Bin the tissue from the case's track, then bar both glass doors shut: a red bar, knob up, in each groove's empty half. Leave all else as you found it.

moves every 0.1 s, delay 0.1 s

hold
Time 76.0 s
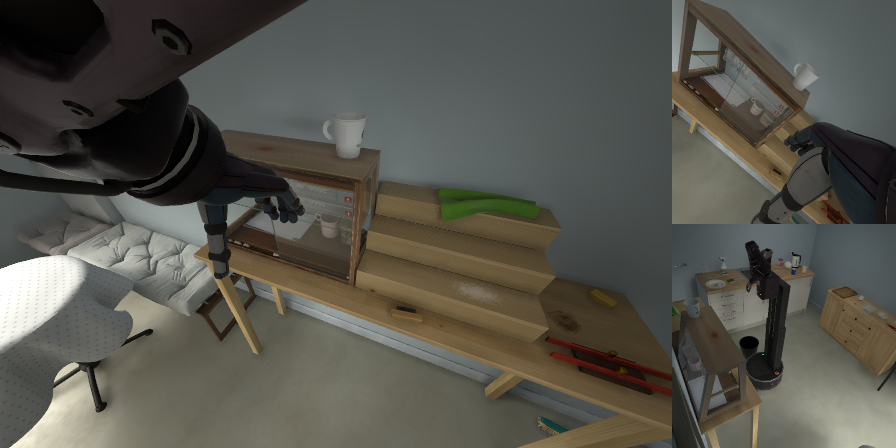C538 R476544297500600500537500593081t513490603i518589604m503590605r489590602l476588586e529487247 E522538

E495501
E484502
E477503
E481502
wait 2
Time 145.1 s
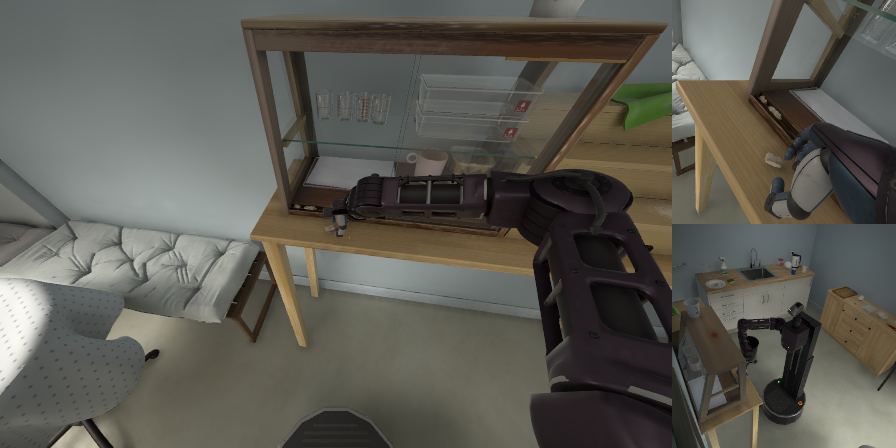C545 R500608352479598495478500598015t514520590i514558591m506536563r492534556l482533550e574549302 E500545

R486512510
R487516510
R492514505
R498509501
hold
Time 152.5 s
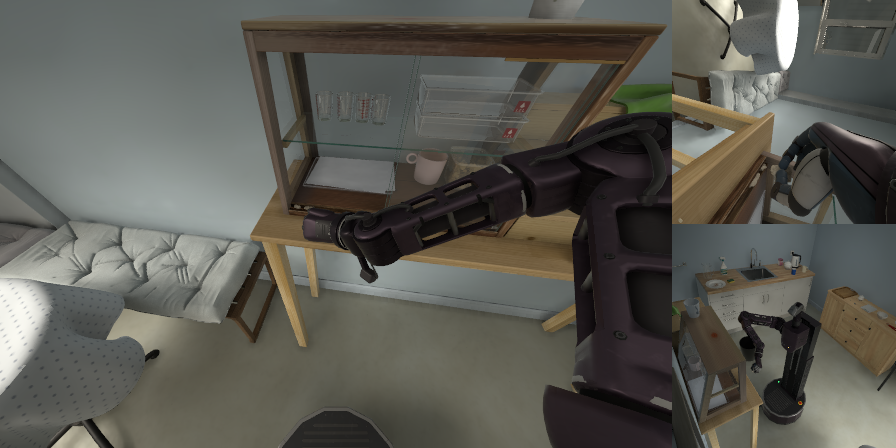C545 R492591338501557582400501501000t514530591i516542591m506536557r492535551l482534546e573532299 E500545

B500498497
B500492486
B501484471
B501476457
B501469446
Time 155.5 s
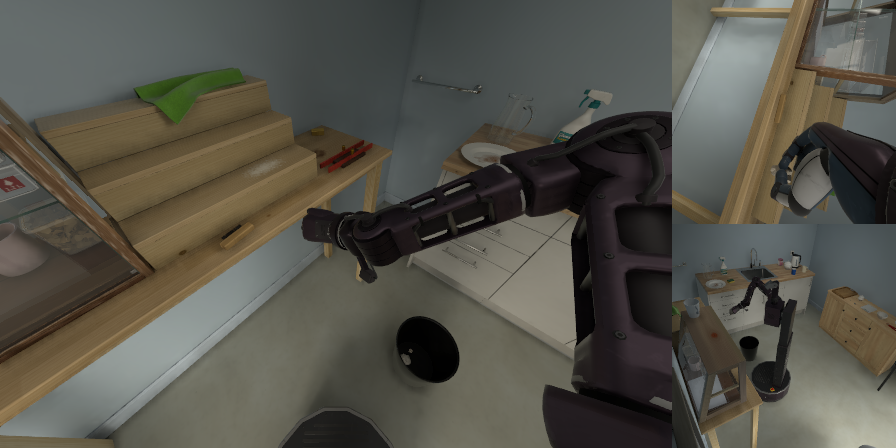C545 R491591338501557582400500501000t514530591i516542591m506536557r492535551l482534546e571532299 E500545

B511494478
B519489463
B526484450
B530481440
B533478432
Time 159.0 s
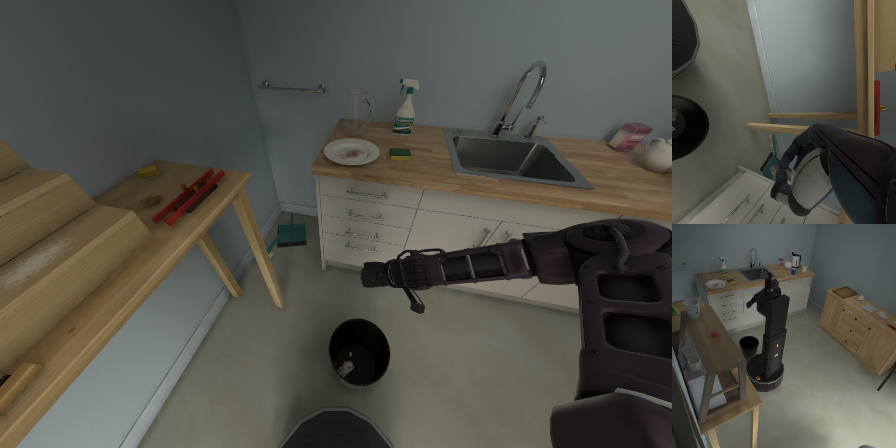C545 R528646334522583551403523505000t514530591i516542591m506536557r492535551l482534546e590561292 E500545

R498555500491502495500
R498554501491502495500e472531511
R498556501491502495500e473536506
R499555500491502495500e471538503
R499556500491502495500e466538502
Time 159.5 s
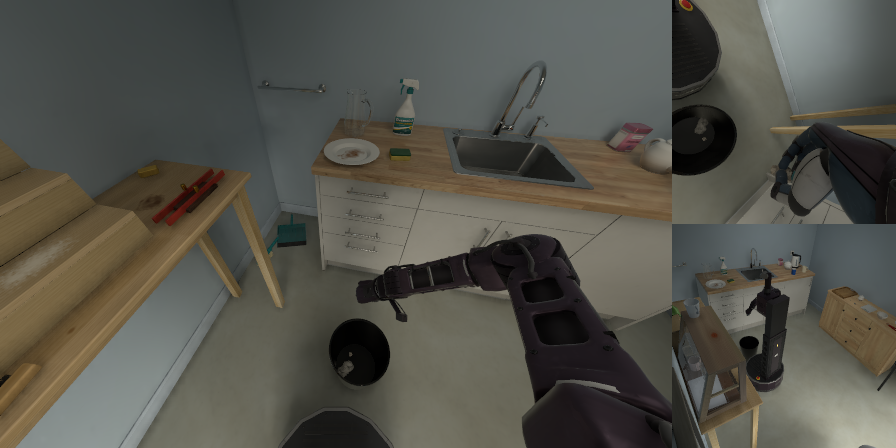C545 R528674334531588536405532503000t514530591i516542591m506536557r492535551l482534546e576576298 E500545

R499555500491502495500e462539499
R498554502492502495500e461545492
R498545503494502496500e467546483
R499538501495502496500e469545478
R500533501495501496500
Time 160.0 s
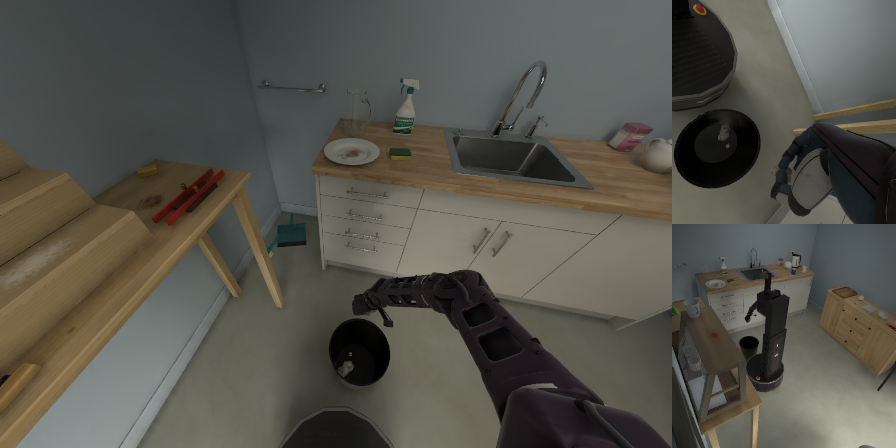C545 R528700334539589522408540501000t514530591i516542591m506536557r492535551l482534546e558597296 E500545

R500525499496501498500
R500512497
R500503499500500499500
hold
hold
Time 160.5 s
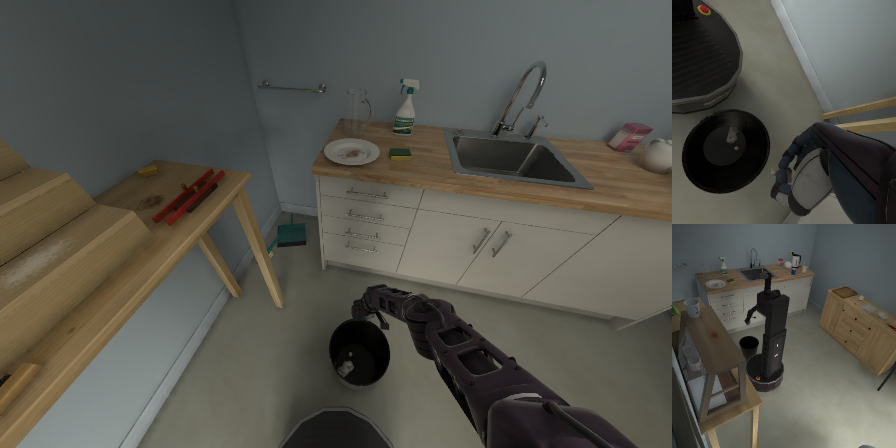C545 R528709334542589517409542500000t514530591i516542591m506536557r492535551l482534546e545609288 E500545

R500499500
hold
R500497500t500499499i499503500m500500501r500500501l500500501
R499496500t500492501i498513501m500500504r500500502
R499493500t500488500i498517500m499500505r499500503l500500501
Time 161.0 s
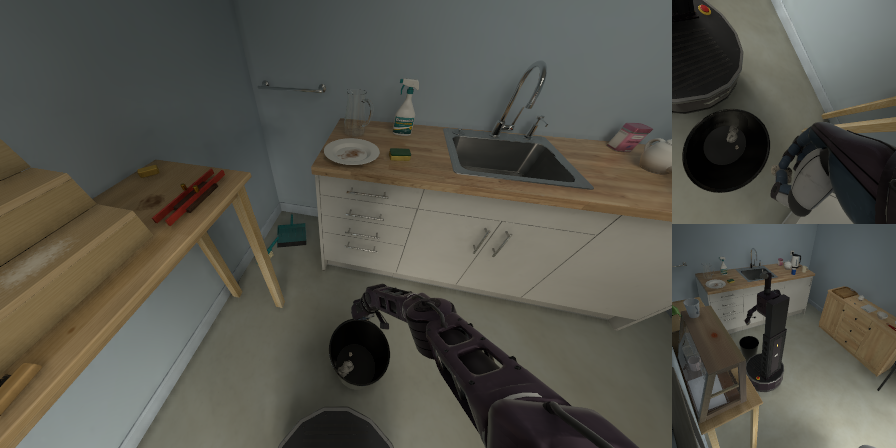C545 R528708334542589517409542500000t514529591i516544592m506536558r492535552l482534547e546609289 E500545

R498487500501500500500t500489500i498515500l500500501
R494473500504499502500t500494499r500500502l500500501
R489462499506498504500i500503500l500500501
R486453498508498505500l500500501e536459518
R483447497509498506500r500499501
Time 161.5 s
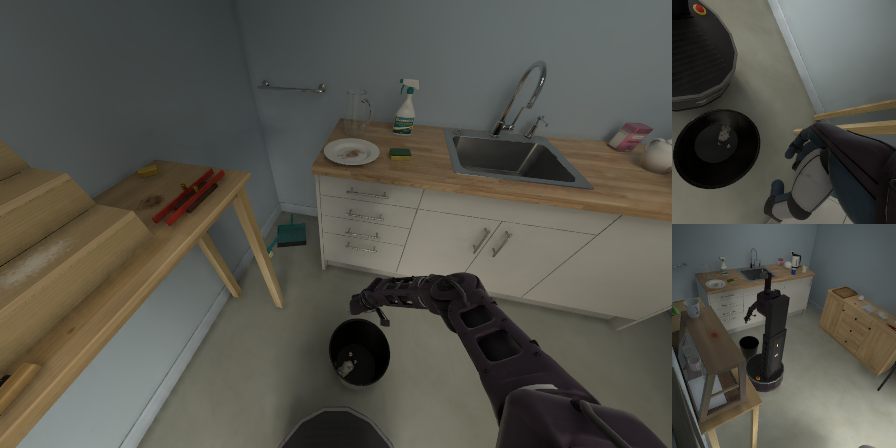C545 R525696335539589524408540501018t514518590i514561592m505536562r492535555l482534548e557598295 E500545

R482444499510498507500l501499502
R482443500511498506500
R482442501512498506500l500499501
R481442501512498506500
R482443501511497506500
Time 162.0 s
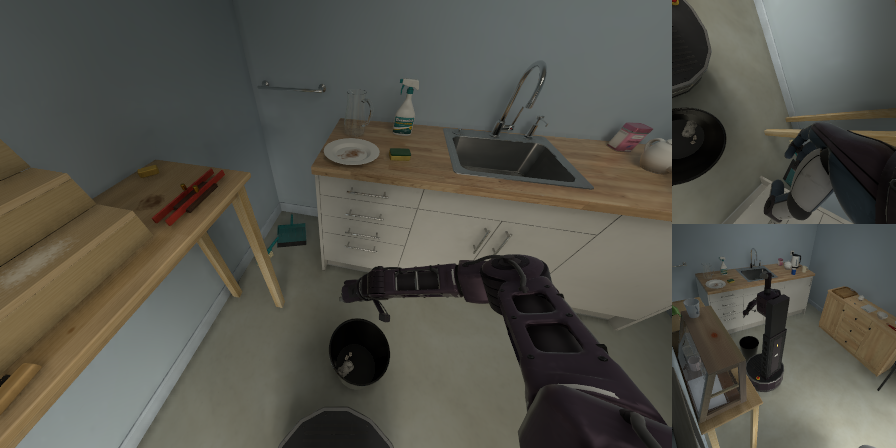C545 R516668335528586542404529504018t514518590i514561592m505536562r492534556l482533550e574585296 E500545

R482442501511497506500l501500500
R482443501511498506500
R482443501511498506500e508482501
R482444501511498505500
R481444501511497505500
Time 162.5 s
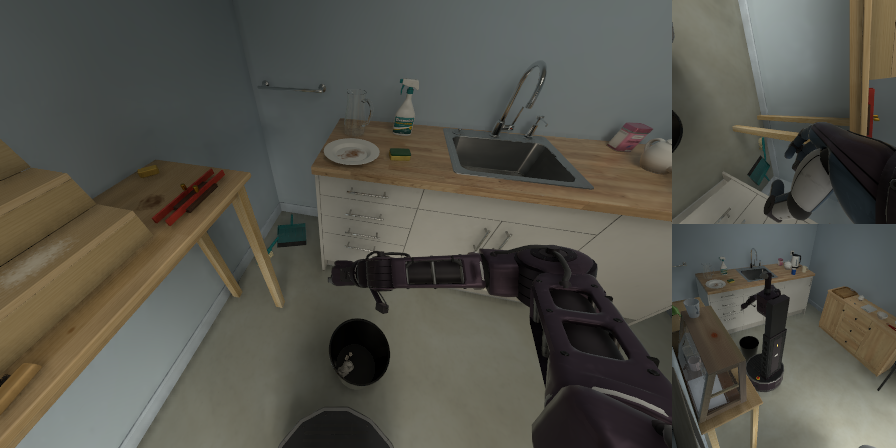C545 R507639336517579559402518505018t514518590i514561592m505536562r492534556l482533550e582577294 E500545

R482445501511497506500
R482444501511498506500
R482445501511498506500
R481444500511497506500
R482445500511497505500e497478506
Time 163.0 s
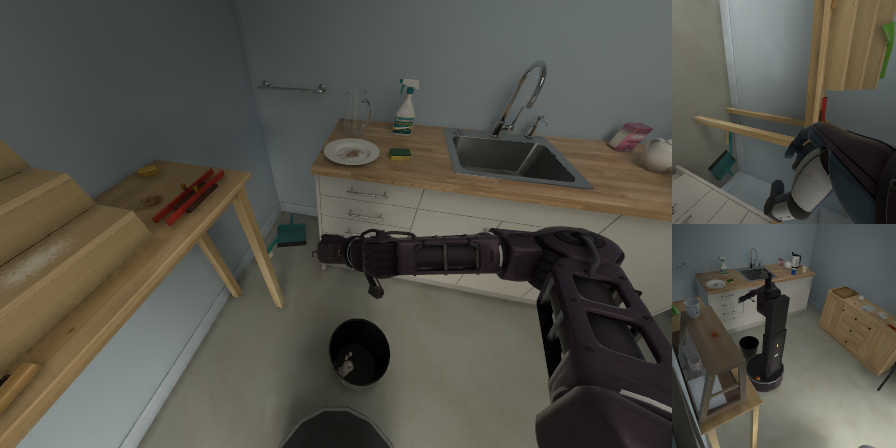C545 R498611337507568573400507503018t514518590i514561592m505536562r492534556l482533550e583568296 E500545

R482445500511498506500e496479506
R486459500509499504500e496484505
R492479500505499502500
hold
R500499500
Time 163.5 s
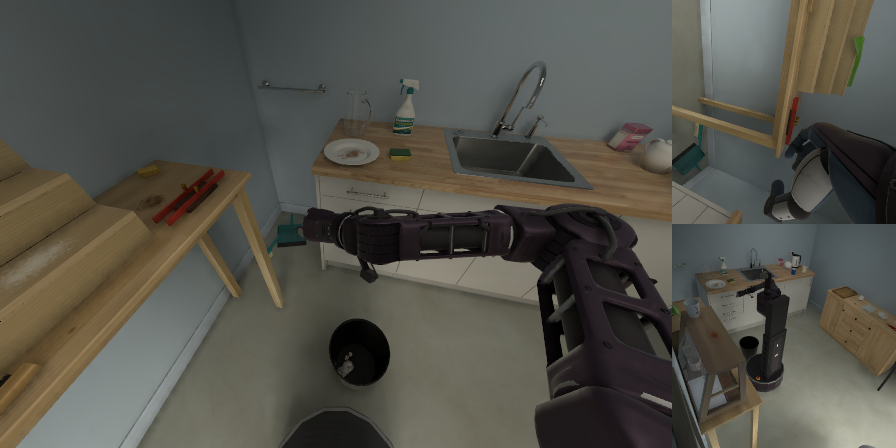C545 R492591338500557582400500500018t514518590i514561592m505536562r492534556l482533550e581560299 E500545

hold
B499500501
R498500499 B495502509
B489506522
B481510537
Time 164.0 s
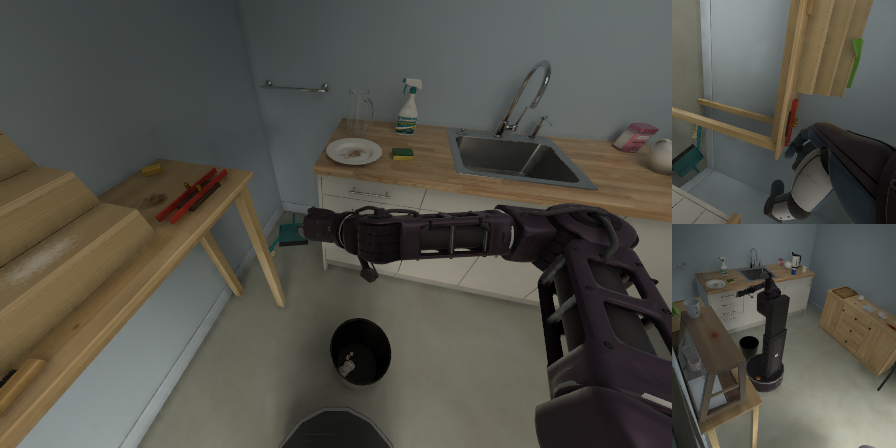C545 R492591338500557582400500500018t514518590i514561592m505536562r492534556l482533550e581560298 E500545

B474513550
B469515561
B466516567
B463517572
B463517571
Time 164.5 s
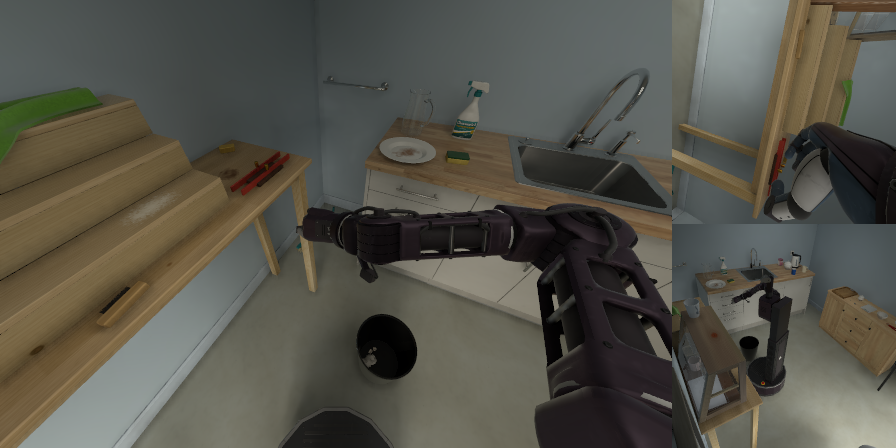C545 R492591338500557582400500500018t514518590i514561592m505536562r492534556l482533550e584560298 E500545

B465516567
B468515561
B473513553
B480510540
B487507527
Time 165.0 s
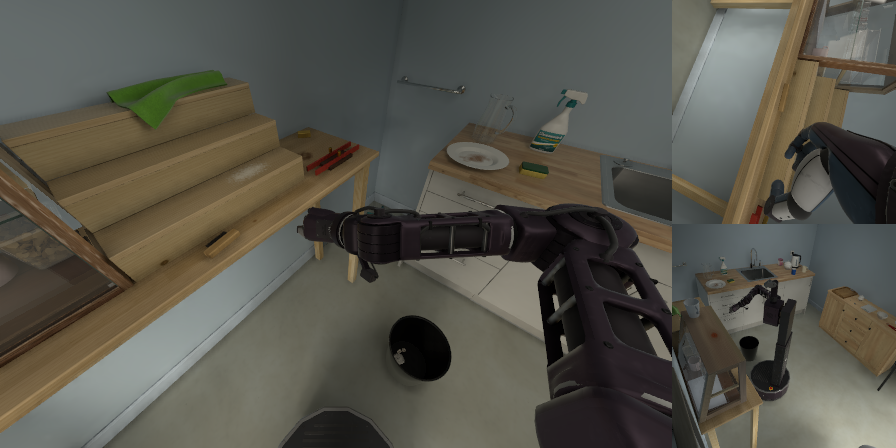C545 R492591338501557582400500500018t514518590i514561592m505536562r492534556l482533550e584560299 E500545

B494503512
B497503509
B494509519
B489516534
B485522547
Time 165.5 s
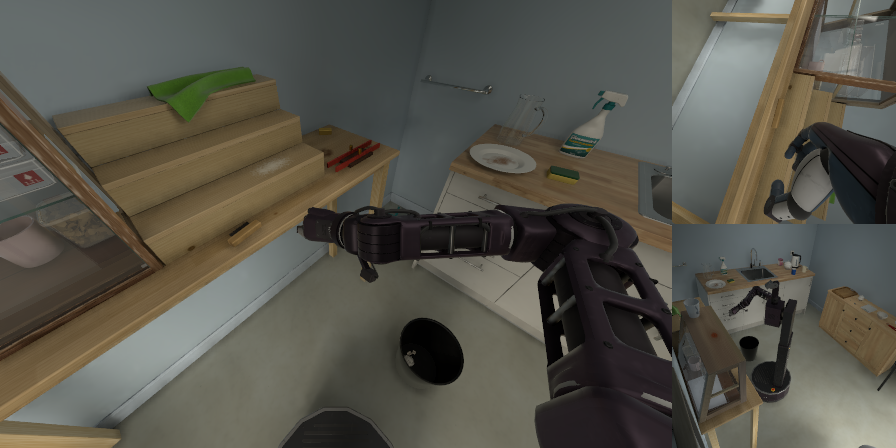C545 R491592338500557582400500500018t514518590i514561592m505536562r492534556l482533550e581560297 E500545

B481527558
B478530565
B476531569
B475532571
B476531570
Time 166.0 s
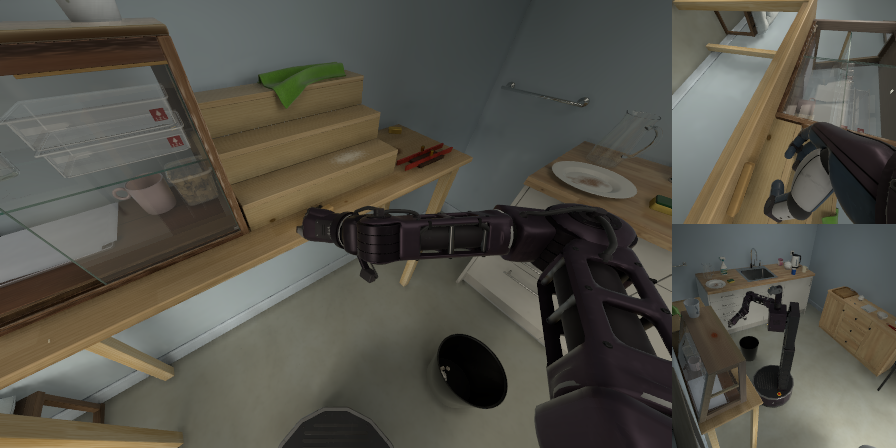C545 R492591338500557582400500500018t514518590i514561592m505536562r492534556l482533550e585560297 E500545

B479529563
B482525555
B486519542
B490513530
B495507514
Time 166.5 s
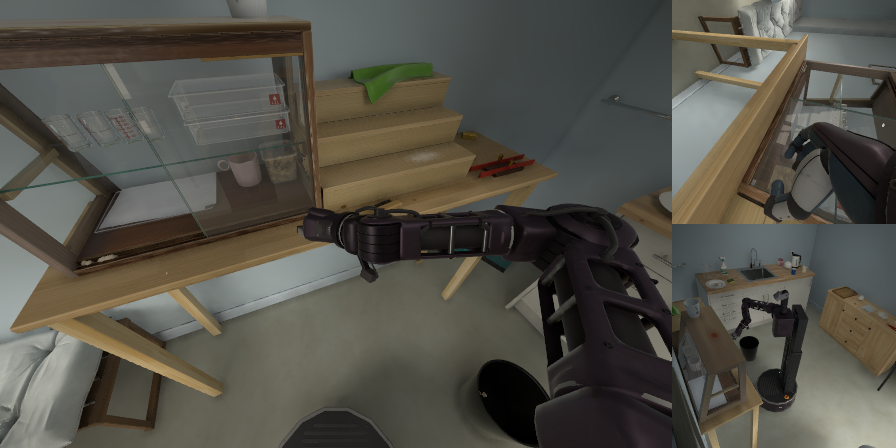C545 R492591338501557582400501500018t514518590i514561592m505536562r492534556l482533550e584560298 E500545

B499505508
B500509516
B499517531
B497526545
B496533556
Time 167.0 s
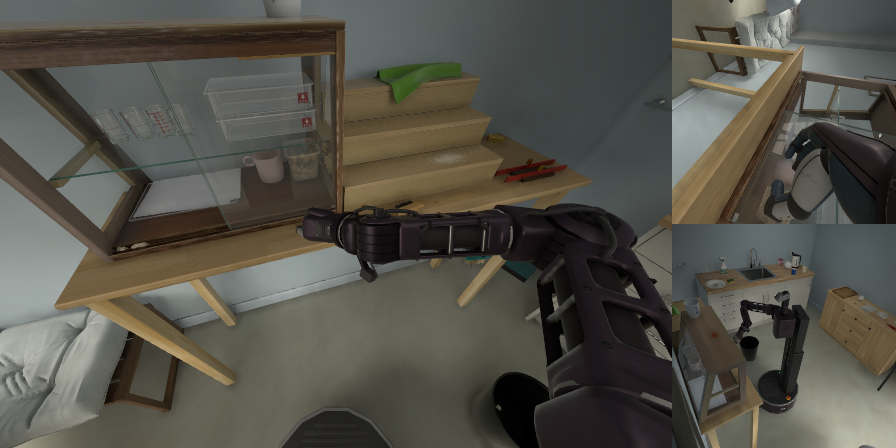C545 R491591338500557582400500500018t514518590i514561592m505536562r492534556l482533550e582560297 E500545

B495537565
B495539569
B494540572
B494540571
B495537566
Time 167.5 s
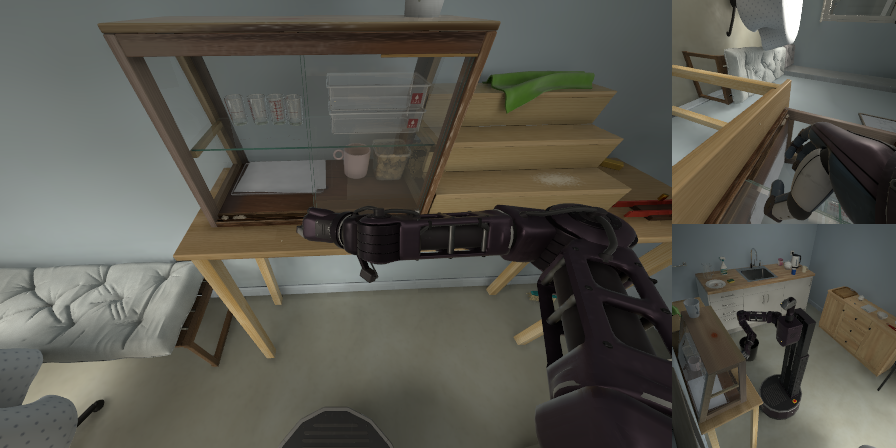C545 R492591338500557582400500500018t514518590i514561592m505536562r492534556l482533550e585560296 E500545

B496533558
B497526546
B498519534
B499510519
hold
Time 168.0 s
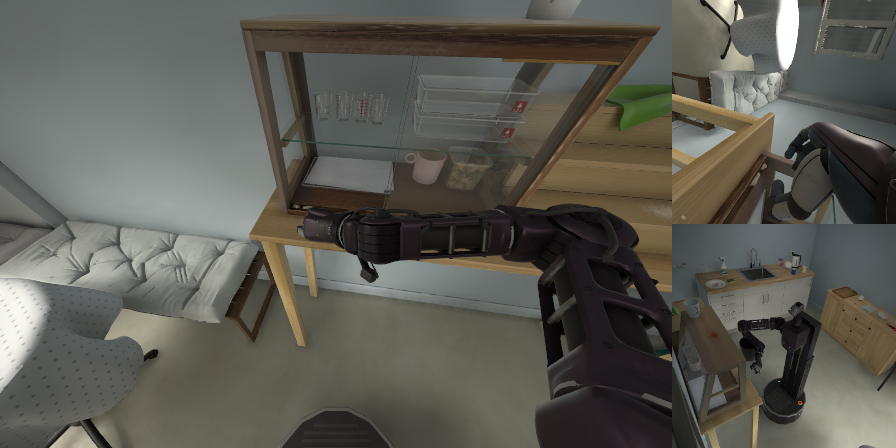C545 R492591338501557582400501500018t514518590i514561592m505536562r492534556l482533550e583560298 E500545

hold
hold
hold
hold
R492505519496502500500t499496500i499504500
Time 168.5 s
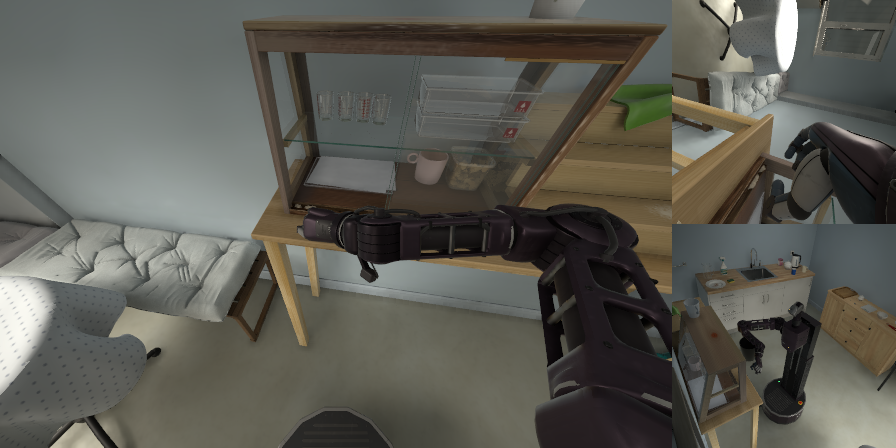C545 R492591338500557582400500500018t514518590i514561592m505536562r492534556l482533550e581560298 E500545

R487511539493505501500
R483514550491506502500
R483515550490506502500
R484514549491505502500t500499500
R485514547491505502500
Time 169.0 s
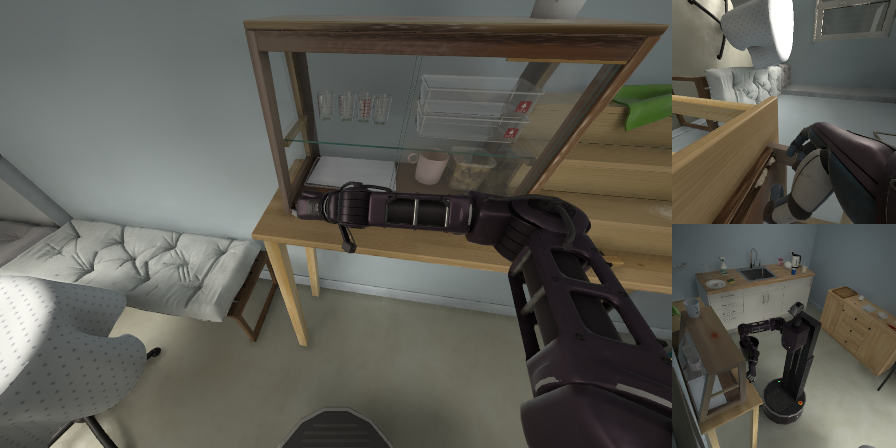C545 R486598358505568573400499509024t513514590i513565592m505536562r492534556l482533550e571560303 E500545

R489515543490506502500
R493515537491506502500e469496509
R496509522494504501500
R498502507498502501500
hold
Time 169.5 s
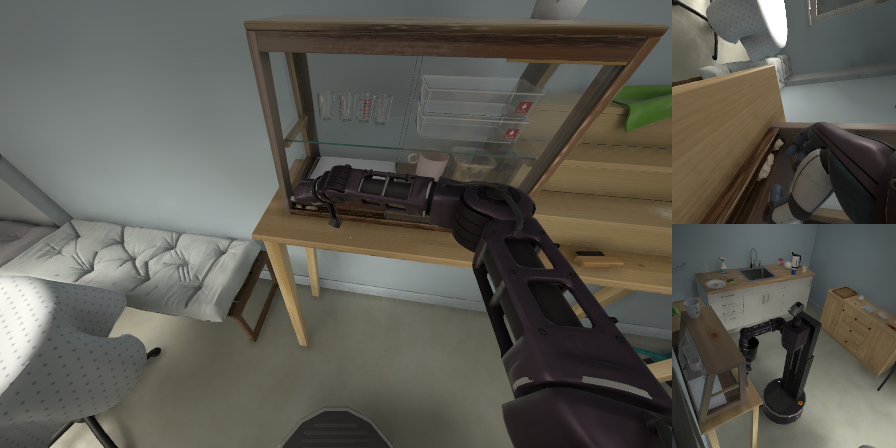C545 R483605375509578562401498517025t513514590i513565592m505536562r492534556l482533550e557559308 E500545

hold
R499500499
R499504500
R501511500
R502514499
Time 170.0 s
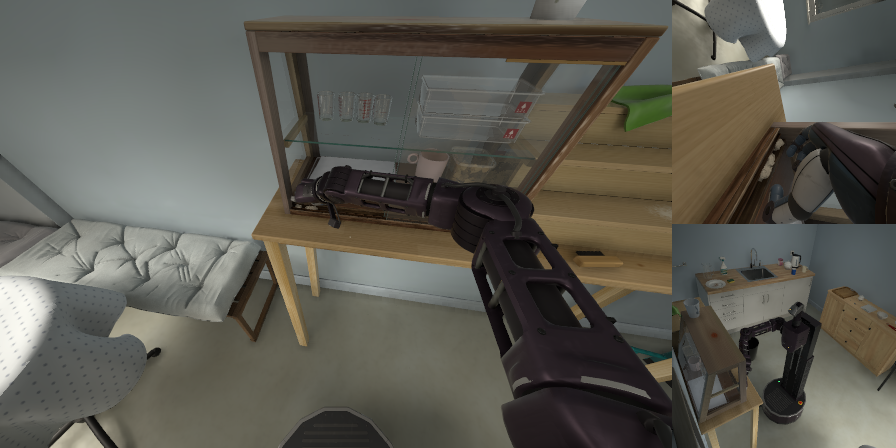C545 R483606375509578562402497517025t513514590i513565592m505536562r492534556l482533550e556559309 E500545

R501512499
R500508499
hold
R499501499
hold
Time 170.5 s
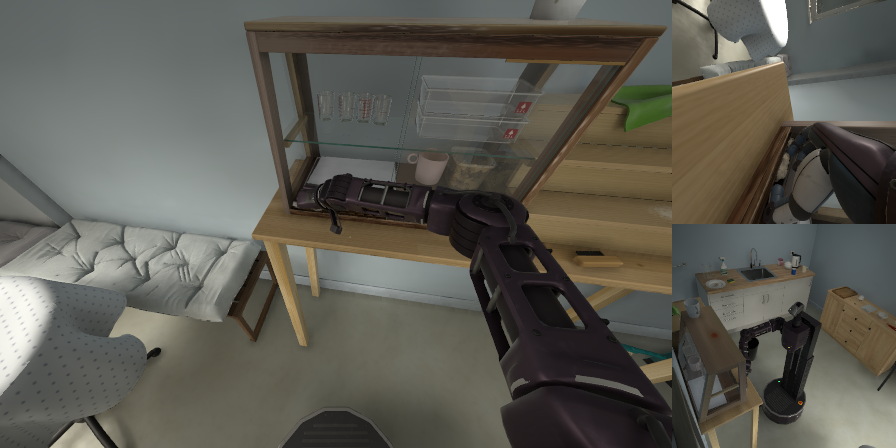C545 R484610375509578562402497517024t512514590i513565592m505536562r492534556l482533550e557562308 E500545

hold
R498500500t502511500i501488500
hold
R497500499t502510500i501488500
Rt502506500
R498500499
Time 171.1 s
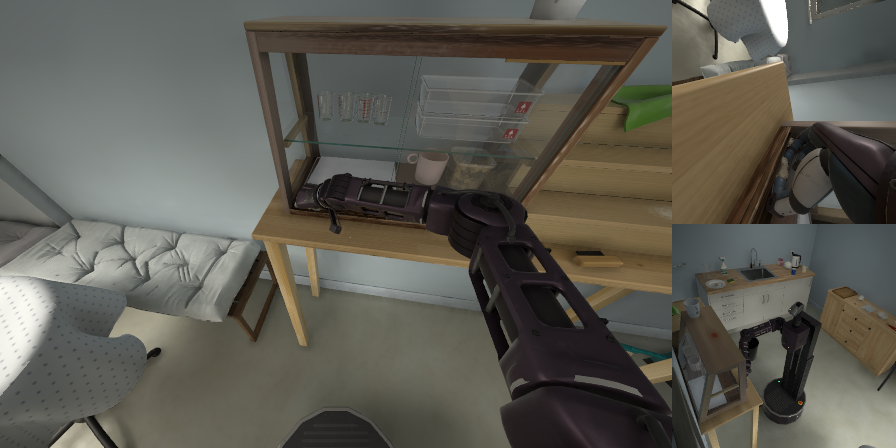C545 R483610375509578562402497517011t513522591i514555593m505536562r492534556l482533550e556562308 E500545

Rt501499500i501497498
Rt500499499i501493497m500500498r500500498l500500498
Ri501492497m501500497
Rt501501499r500500497l500500498
R499500499m500500497l500500498
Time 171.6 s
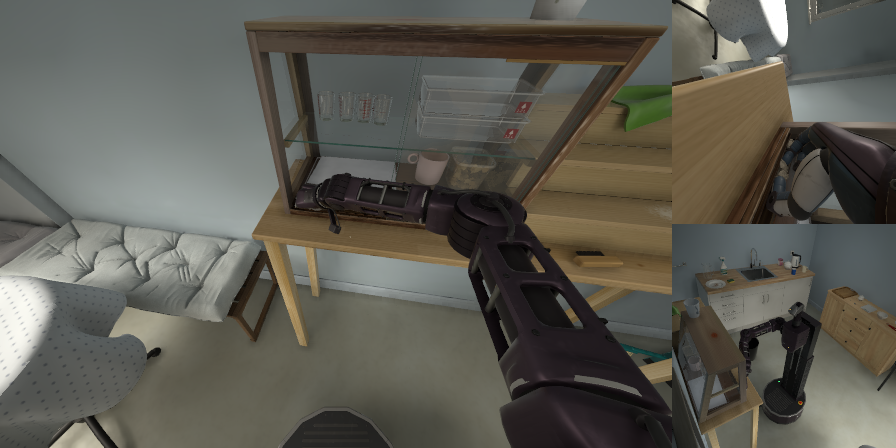C545 R483610375509578562402497517009t513522590i515550591m505536560r492534554l482533548e556562309 E500545

Rt501502499r500500498
Ri501496499m500500498r500500498l500500498
Rm500501498l500501498
Rt501502499r500501498
hold
Ri500496499
Rr500501499
Rt501502499
Ri501496499
hold
Rt501502499
R500501499i500497499r500500501
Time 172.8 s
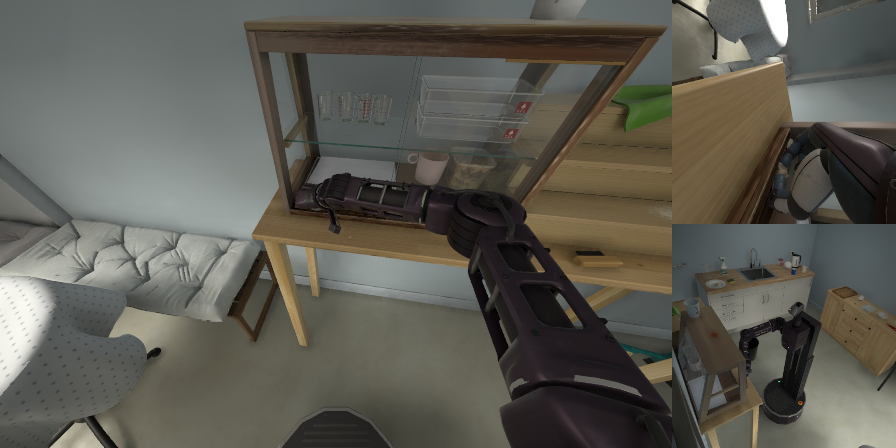C545 R483610375509578562402497517005t514524590i516547591m505537556r492535549l482534545e556562309 E500545

R502501498t500501500m500500501l500500501
R505500498i500498500m500500502r500500502
R507499498t501500500m500500503l500499502
R509498498r500499502
R509497498m500500502
R508496498m500500502r500499502l501500501
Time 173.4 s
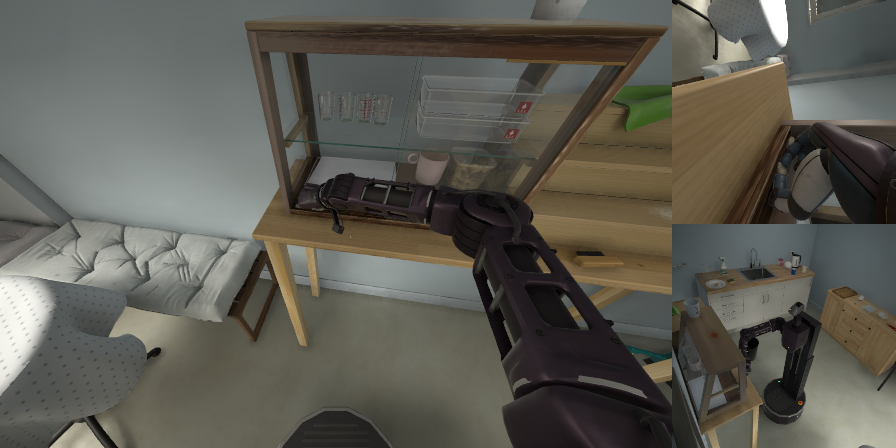C545 R485609375509578562402497517005t514525590i515547592m505537558r492535552l482533547e558562308 E500545

R507496498
R506495498l500500501
R504493496m500500501l500500501
R500491492499499500500
R497493485496497499500r500500501
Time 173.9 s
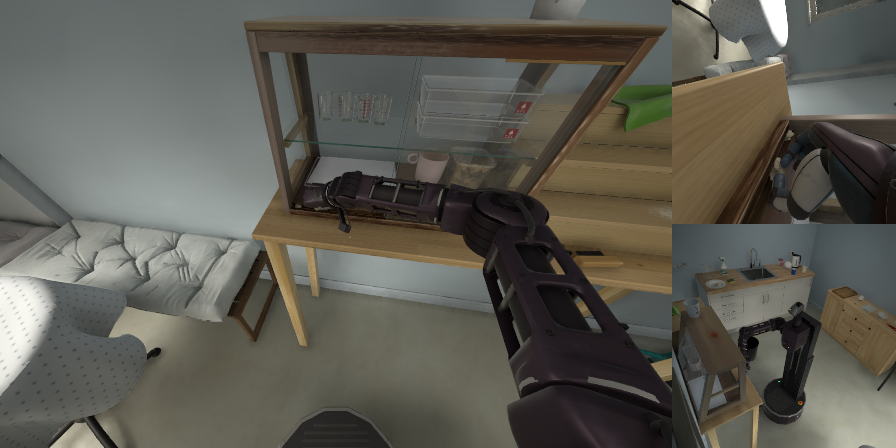C545 R489607374509578562402497517004t515525590i516546592m505537560r492534553l482533548e562561307 E500545

R495497479493494499500
R496500479491491499500t500503500i499506500m500500502r500500502l500500501
R497502483489490499500
R497503487488490499500i500504500l500500501
R497504490488489499500i500502500
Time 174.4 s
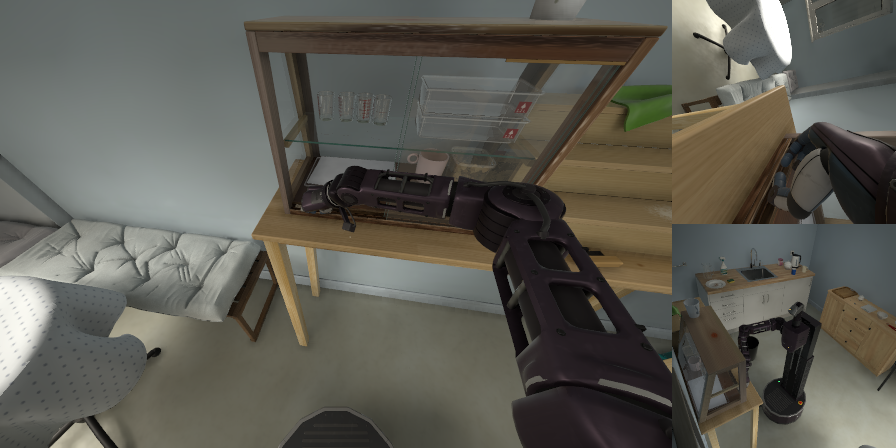C545 R487606365504585553400500506004t515527590i515549591m505537562r492534555l482533549e564557307 E500545

R497504491487488499500
R498504490487488499500
R497505490487488499500
R497505491488489499500
R497508492492492499500
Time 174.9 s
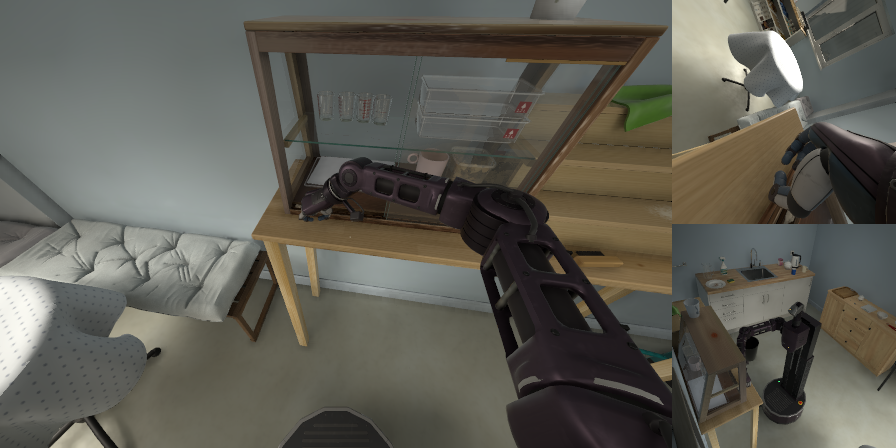C545 R486609360496594533401501486004t515528590i515551591m505537562r492534556l482533550e560561308 E500545

R498510493
R499508495
hold
hold
hold
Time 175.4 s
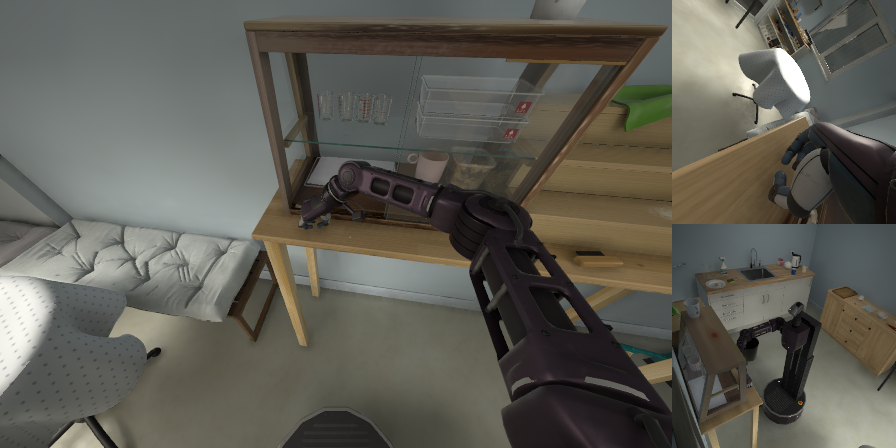C545 R486613357495596526402500479004t515528590i515551591m505537562r492534556l482533550e558564308 E500545

R500494504504504500500t498488500i498512500e504491500
R501488508509509501500t498485501i498516500
R501485511512511501500t498486501
R501485511512511501500t499493500
R501485511512511501500
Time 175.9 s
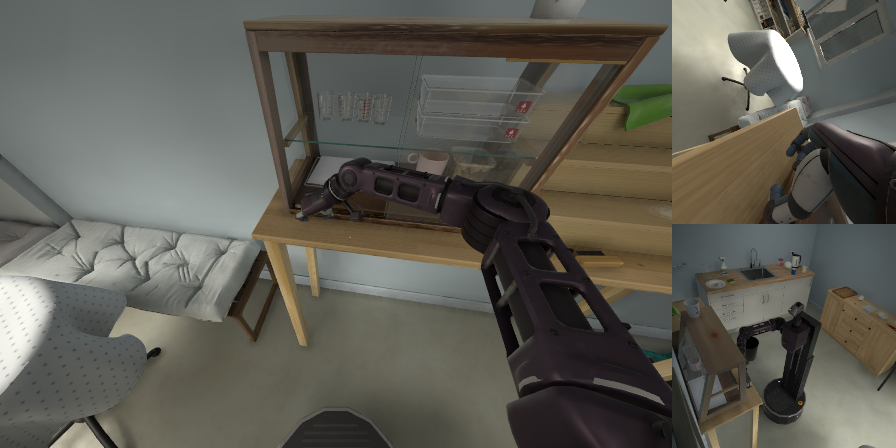C545 R487608361498593538400501491025t513513591i513566592m505537562r492534556l482533550e560559308 E500545

R501486511512511501500t500499499
R500489512512511501500
R500493513512510501500
R499500516512510501500
R498506518512510501500
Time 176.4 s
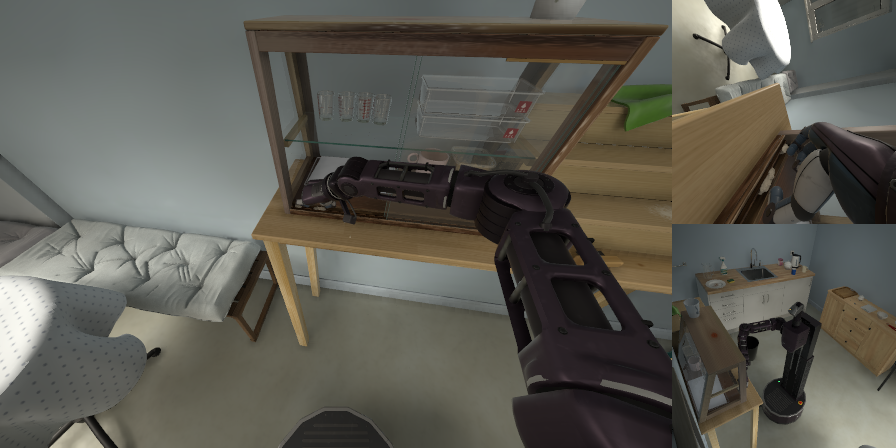C545 R488603369505583556400500510027t513512590i513567592m505537562r492534556l482533550e562553307 E500545

R498506512508507501500e494508502
R498502504
R499499500
hold
hold
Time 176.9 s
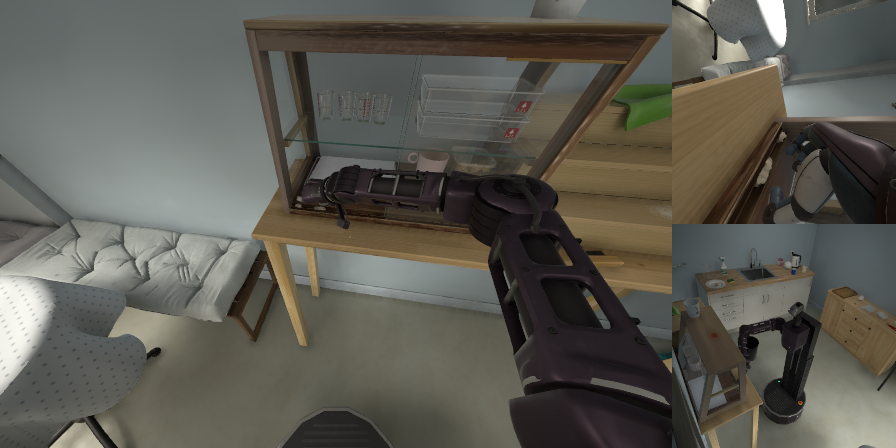C545 R488604374509578562402497517027t513512590i513567592m505537562r492534556l482533550e561555308 E500545

R501507501
R503514502
R503514501
R501510500
R499505499
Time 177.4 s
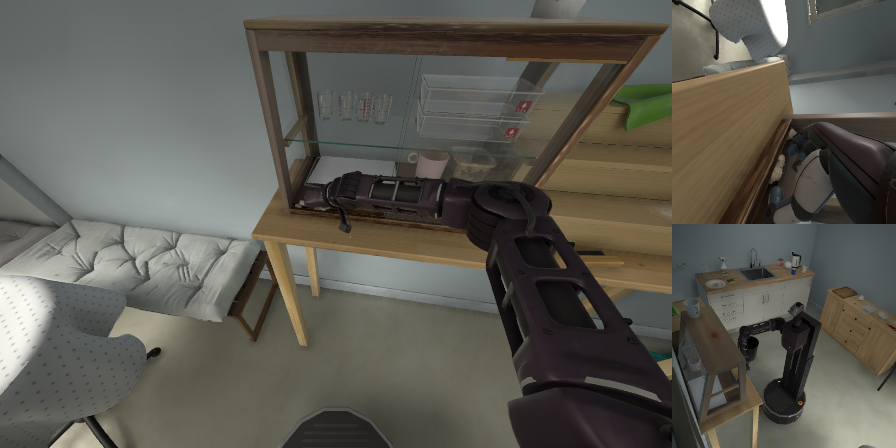C545 R489609374509578563402497517027t512512590i513567592m505537562r492534556l482533550e561557308 E500545

hold
Rt503499501
hold
Rt504498501
hold
R499502500
Rt505498500
R499502500500500500500t503499500
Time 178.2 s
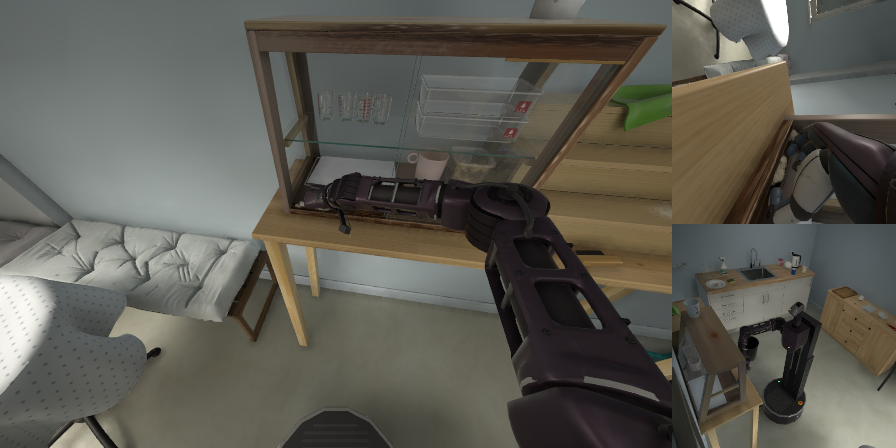C545 R489609374509578562402498517028t513511591i513567592m505537562r492534556l482533550e561558308 E500545

R499502499t501500500
hold
hold
hold
Rt501504500i500494500
R499500500t502513500i501488500
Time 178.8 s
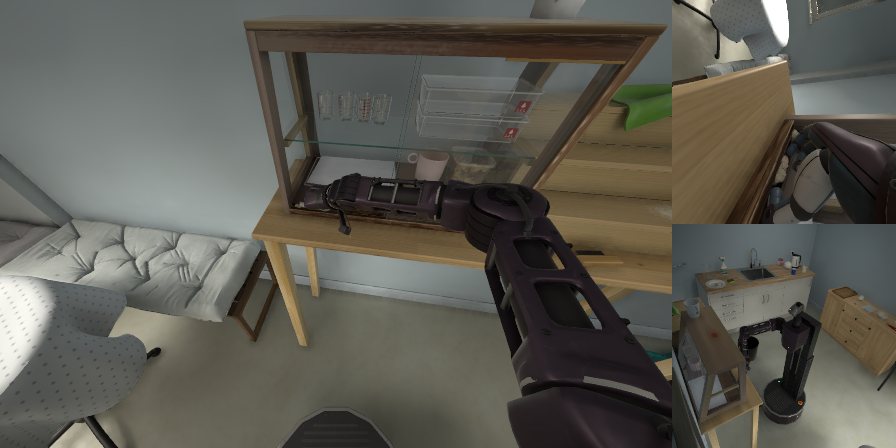C545 R489609374509577563402498517028t512511591i513567591m505537562r492534556l482533550e561558308 E500545

Ri501488500
R499499499i501490500
Ri501495500
Ri501495500
Rt501504499i500498499
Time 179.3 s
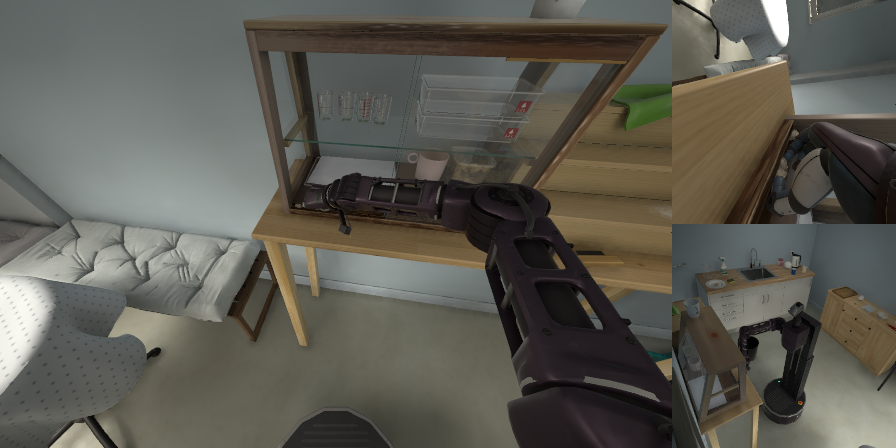C545 R489609374509578562402498517011t513522591i515554592m505537562r492534556l482533550e561558308 E500545

Rt501499499i501494498m500500499r500500499l500500499
Rt500500499i501493498m500500497r500500497l500500498
hold
Rt501502499m500500497l501500498
Rt501503499i501496499m500500497r500500498l501500498
Ri501496499r500500498
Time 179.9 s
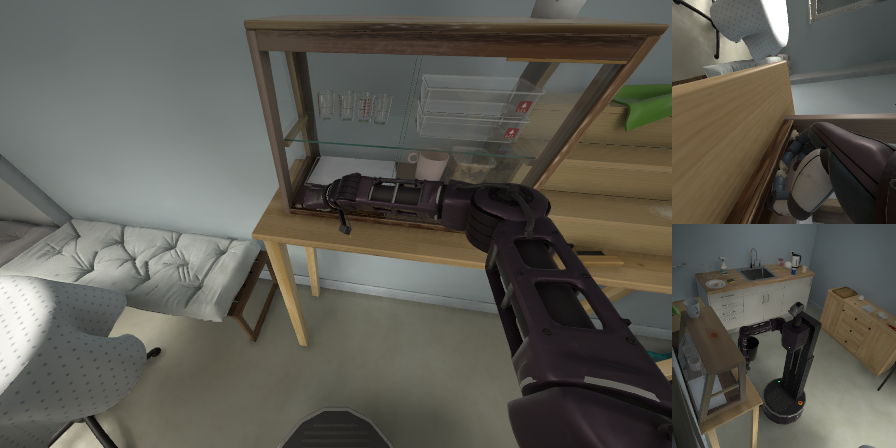C545 R489609374509578563402497517008t514523590i515549591m505537559r492534553l482533547e561558308 E500545

Ri501496499m500500498l500501498
Rt500502499i500495499r500501498
hold
Rt501503499
Rt501502499
hold
Rm500500501r499500501l500500501
Rt501500500m500500502r499500502
Ri500498500l500499502
R502500499m500500502r500500502
R505500498m500500502l500499502
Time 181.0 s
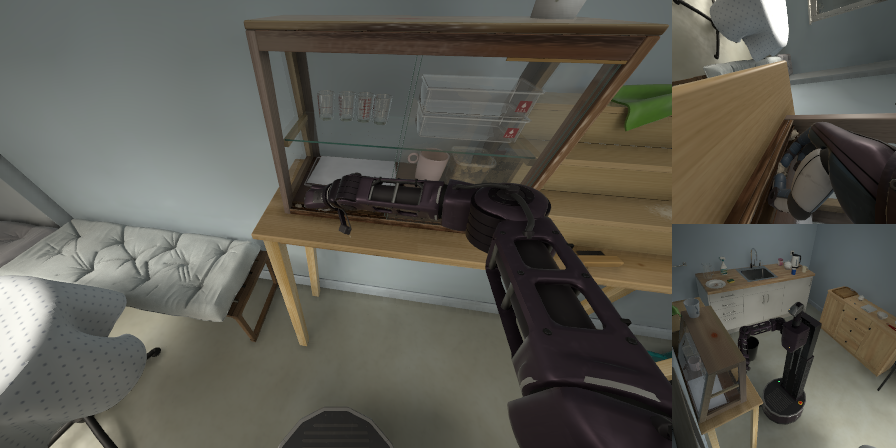C545 R489609374509578563402497517004t514525591i515547592m506536558r491534552l482534547e561558308 E500545

R507499498
R508498498m500500502r500500501
R508497498
R508496498r500500501
R507495498l501500501
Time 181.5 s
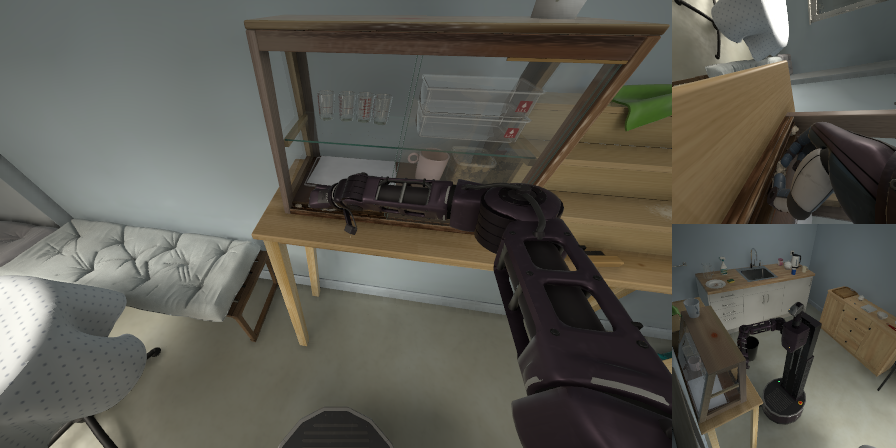C545 R493609373509578563402497517004t515525591i515547592m506536561r492534553l482533548e564557307 E500545

R505495497
R503493495
R499492492499499500500
R496493485496496499500
R496497480493493499500t499503500i499506500m500500502r500500501l500500501
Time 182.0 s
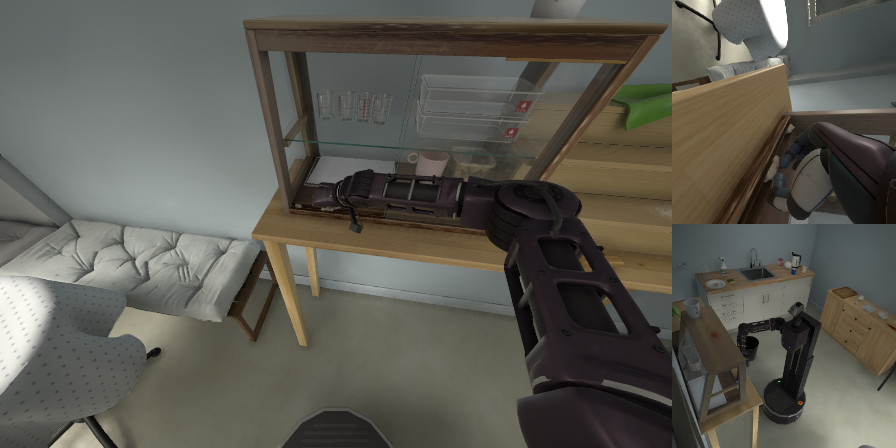C545 R494606371508578562401497516003t515525590i516545592m506536561r492534554l482533549e567556305 E500545

R497500480490491499500
R498503484489491499500t500502500i500504500
R497503488488490499500i500502500
R497504490487489498500
R497504490487488499500
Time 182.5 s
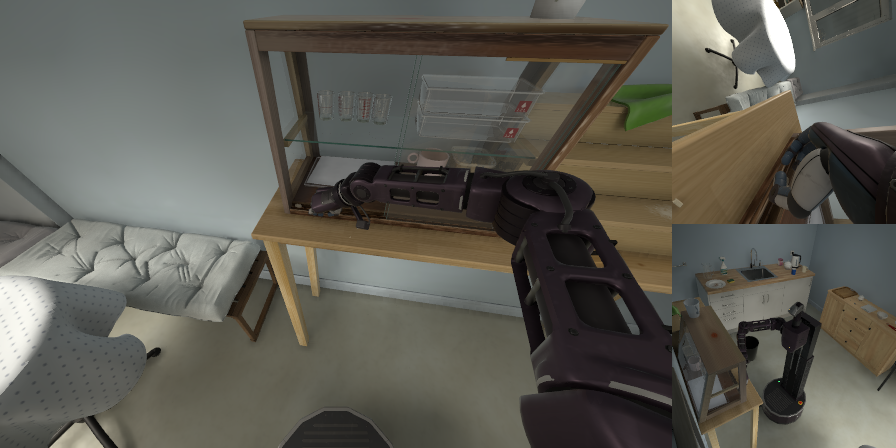C545 R493607363501588548400501501004t515527590i515551592m506536563r492534555l482533550e568551305 E500545

R497505490487488499500
R497504491487488499500e487511505
R497505491488489499500e486510505
R497508492492493499500e493508501
R498510493497497500500e497507501
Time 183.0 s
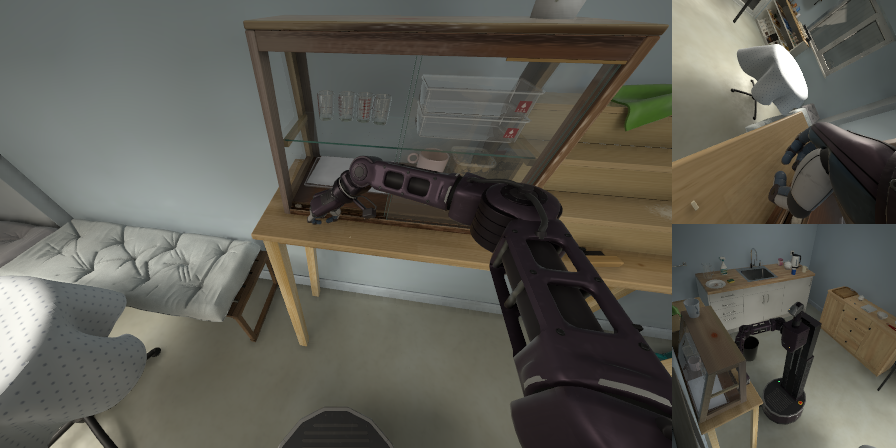C545 R492610358495596527402500481004t515527590i515551592m506536563r492534555l482533550e563557307 E500545

R499507495
R499503497500500500500
hold
hold
hold
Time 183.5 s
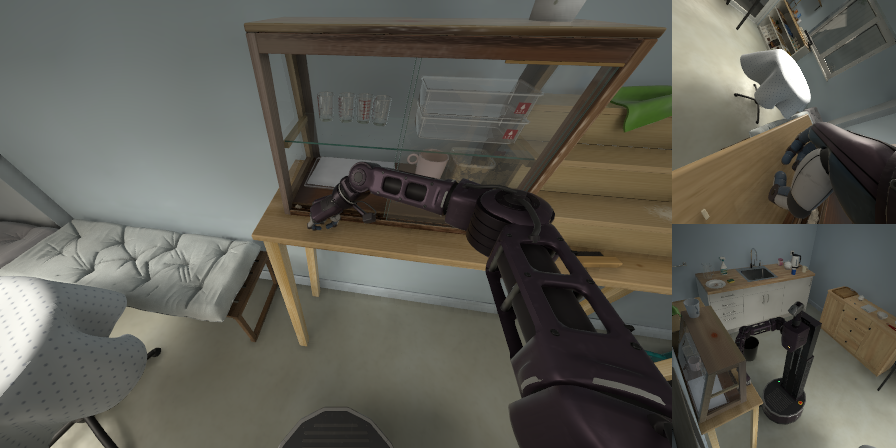C545 R492613357495597525402500479004t515527590i515551592m506536563r492534555l482533550e562560307 E500545

R500494504505504500500t499488500i498512500
R501488509510509500500t499487501i498513500
R502485511512511501500t499489501
R501485511512511501500t499495500
R501485511512511501500
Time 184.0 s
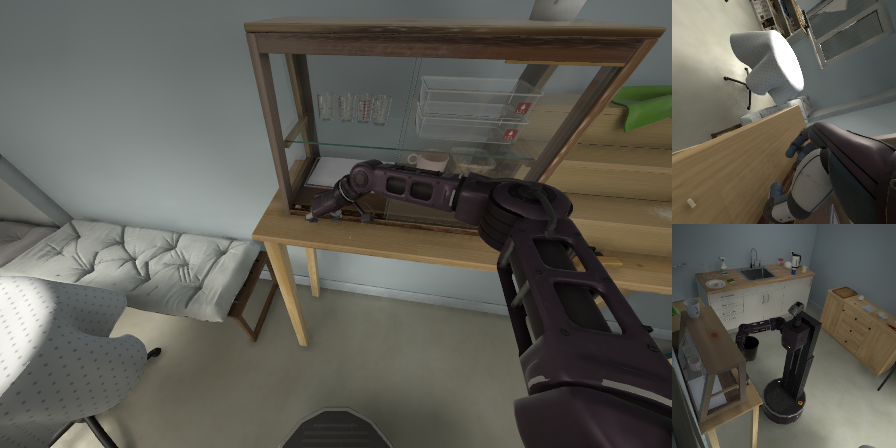C545 R493609361498593538400501491022t514515591i513564592m506536563r492534555l482533550e565556306 E500545

R501486511512511501500
R501489512512510501500e500478498
R500493514512510501500e495483500
R498500516512510501500e493496502
R498505518512510501500e495511503
